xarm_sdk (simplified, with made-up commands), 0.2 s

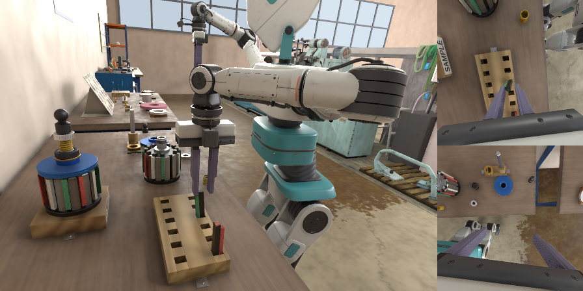R 350 -368 349, 0 0 -100, 0 -100 0, 128. L 383 353 112, 0 0 -100, -98 -18 0, 27. Base. Camera 446 897 419, -16 -93 -33, -99 15 6
right.set_servo_cartesian([350.4, -368.4, 349.3, -179.9, 0.0, 0.0])
right.set_gripper_position(850)
left.set_servo_cartesian([382.5, 352.9, 111.7, -179.8, 0.2, -79.4])
left.set_gripper_position(178)
base.move(0.0, 0.0, 0.0)

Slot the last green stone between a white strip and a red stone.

right.set_servo_cartesian([350.3, -368.4, 349.3, -179.9, 0.0, 0.0])
left.set_servo_cartesian([381.6, 353.1, 108.7, -179.9, 0.1, -79.5])
base.move(-0.1, 0.0, 0.0)
